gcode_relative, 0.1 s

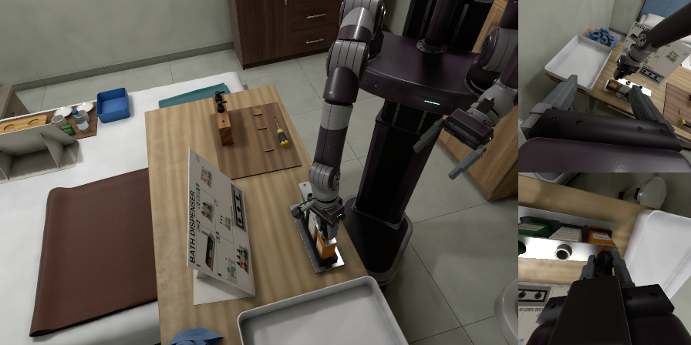R 526 -45 166, 6 16 -99, 36 92 17, 31. L 371 139 424, 75 -37 -55, -44 -90 0, 94. Base. Camera 1046 122 1062, -52 -39 -76, -54 84 -7

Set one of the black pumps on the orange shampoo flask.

T1 G91 G1 X0.4 Y0.7 Z-0.7 A-0.9 B0.5 C0.0 S0.0
